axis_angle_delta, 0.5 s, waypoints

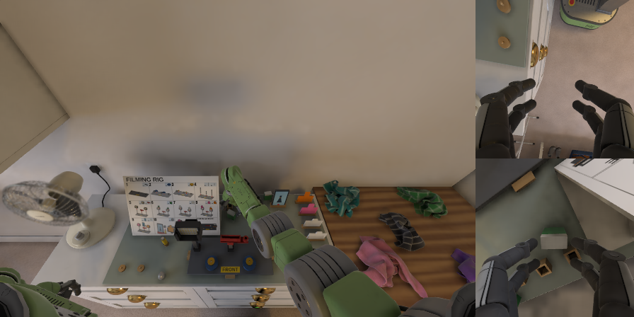R 592 24 66, 0 0 -100, 47 88 0, 49, tips 18 -33 147, 18 32 147, -18 33 147, -18 -32 146. L 196 550 142, 0 0 -100, -99 -16 0, 59, tips 18 38 146, 18 -37 147, -18 -37 147, -18 37 147. Base. Camera 116 3 886, 72 0 -70, 0 -100 0

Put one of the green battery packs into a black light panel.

right position: -0.1 0.0 -0.4; rotation: 0.38 -0.93 0.03 0.3; gripper: 3.0; thumb: 0.0 1.1 0.0; index: 0.0 -0.9 0.0; middle: 0.0 -1.1 0.0; ring: 0.0 0.9 0.0
left position: 0.0 0.0 0.0; gripper: 5.8; thumb: 0.0 0.0 0.0; index: 0.0 0.0 0.0; middle: 0.0 0.0 0.0; ring: 0.0 0.0 0.0
base: 0.0 0.0 0.0
